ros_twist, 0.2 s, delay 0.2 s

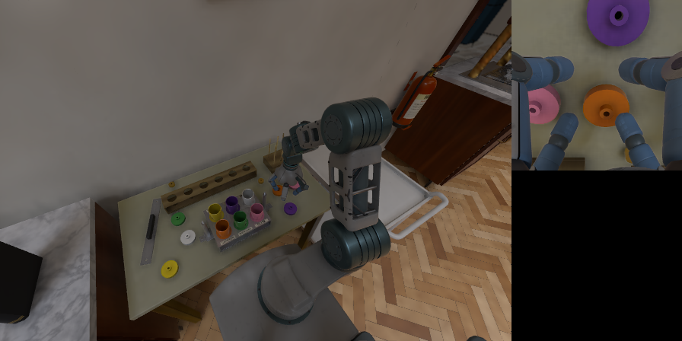R 377 -235 46, 0 0 -100, 72 70 0, 64, tips 0 -42 158, 41 0 157, 0 41 157, -41 0 157. Base. Camera 7 125 753, 57 -32 -76, -49 -87 0

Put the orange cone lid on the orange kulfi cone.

twist: {linear: {x: 0.032, y: 0.010, z: 0.004}, angular: {x: 0.00, y: 0.00, z: 0.09}}
gripper: {position: 0.064}
thumb: {thumb_x: 0.000, thumb_y: 0.000, thumb_z: 0.000}
index: {index_x: 0.000, index_y: 0.000, index_z: 0.000}
middle: {middle_x: 0.000, middle_y: 0.000, middle_z: 0.000}
ring: {ring_x: 0.000, ring_y: 0.000, ring_z: 0.000}
cmd_vel: {linear: {x: 0.000, y: 0.000}, angular: {z: 0.00}}
